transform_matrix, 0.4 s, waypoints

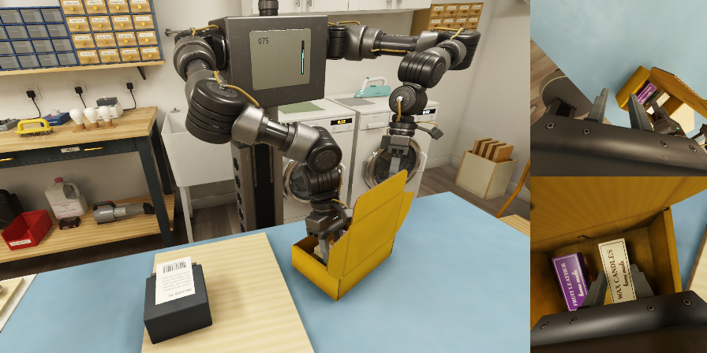R 554 -93 805, 27 6 -96, 21 -98 0, 40. L 497 144 935, 14 -21 -97, 59 -77 25, 34. Base. Camera 963 -462 1304, -81 37 -45, 44 90 -5
right matrix: 0.939 0.211 0.271 0.554 0.203 -0.978 0.055 -0.093 0.276 0.003 -0.961 0.805; gripper: 0.040
left matrix: 0.796 0.589 0.140 0.497 0.605 -0.768 -0.209 0.144 -0.016 0.251 -0.968 0.935; gripper: 0.034
base: 0.000 0.000 0.000

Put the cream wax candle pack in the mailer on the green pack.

right matrix: 0.937 0.212 0.277 0.553 0.204 -0.977 0.057 -0.093 0.283 0.003 -0.959 0.801; gripper: 0.053
left matrix: 0.990 -0.039 0.136 0.519 -0.003 -0.966 -0.258 0.142 0.142 0.255 -0.956 0.963
